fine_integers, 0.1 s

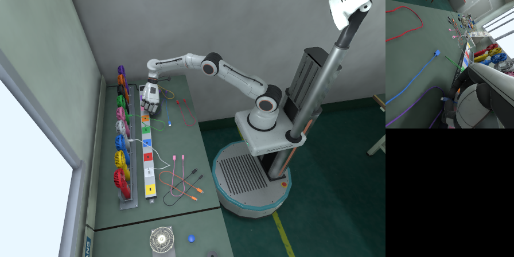R 695 -332 18, 37 2 -93, 5 100 4, 0, tips 24 52 155, 26 80 157, 9 61 99, -14 58 87, -30 57 79. Base. Camera 669 787 1137, -15 -62 -77, -97 24 -1
69487,-33195,1775,826,27646,412,0,2413,5177,15510,2576,7972,15718,935,6150,9896,-1386,5781,8741,-3035,5703,7905,0,0,0

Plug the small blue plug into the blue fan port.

69675,-33193,1500,834,27644,403,0,2427,5323,15468,2563,7762,15634,923,6149,9884,-1400,5805,8803,-2994,5697,7887,1,19,0
